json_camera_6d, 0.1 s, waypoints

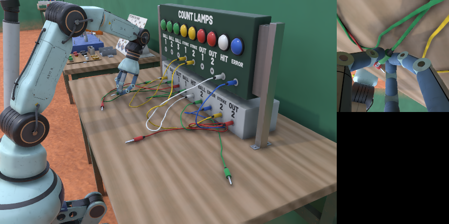R -203 -89 1200, -30 94 15, 72 33 -61, 4, tips 0 -22 144, 1 0 144, -7 1 147. Base. Camera 473, -3 -90 -43
{"arm": {"position": [-0.203, -0.089, 1.200], "rotation": [0.621, 0.079, 0.779, 0.722, 0.327, -0.609], "gripper": 0.004, "thumb": [0.000, -0.022, 0.144], "index": [0.001, 0.000, 0.144], "middle": [-0.007, 0.001, 0.147]}, "base": [0.000, 0.000, 0.000]}

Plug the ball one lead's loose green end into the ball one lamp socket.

{"arm": {"position": [-0.204, -0.121, 1.196], "rotation": [0.469, 0.035, 0.882, 0.850, 0.252, -0.462], "gripper": 0.030, "thumb": [0.000, 0.003, 0.131], "index": [-0.029, -0.017, 0.115], "middle": [0.029, -0.016, 0.113]}, "base": [0.000, 0.000, 0.001]}
